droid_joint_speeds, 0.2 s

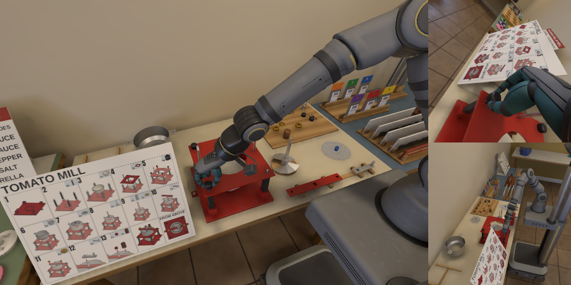R joints -8 37 52 111 -49 14 16, 311 410 948, -1 1 -100, 28 96 1, 8, tips 13 26 104, 13 54 105, 6 38 52. Torso joints 590. Base. Camera -15 475 1409, 71 -20 -68, -32 -95 -6

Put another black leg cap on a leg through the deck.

[-0.14, 0.02, -0.16, 0.00, -0.06, -0.09, 0.08, 1.00, 0.000, 0.000, 0.000, 0.000, 0.000, 0.000, 0.000, 0.000, 0.000, 0.000, 0.000, 0.000, 0.00]
